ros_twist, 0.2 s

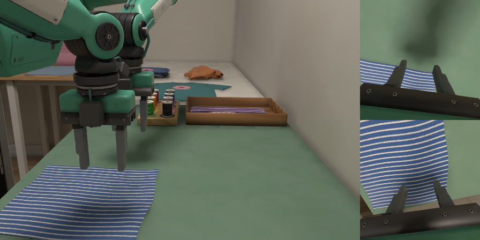R 452 -352 84, 1 0 -100, 100 8 1, 54. L 434 -153 84, 0 -1 -100, 100 10 0, 53. Base. Camera 664 -848 321, -15 94 -29, 99 16 1

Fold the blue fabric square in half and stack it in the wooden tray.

right_twist: {linear: {x: -0.032, y: -0.061, z: -0.027}, angular: {x: 0.00, y: 0.00, z: 0.00}}
right_gripper: {position: 0.054}
left_twist: {linear: {x: -0.030, y: -0.060, z: -0.028}, angular: {x: 0.02, y: 0.01, z: 0.00}}
left_gripper: {position: 0.053}
cmd_vel: {linear: {x: 0.000, y: 0.000}, angular: {z: 0.00}}
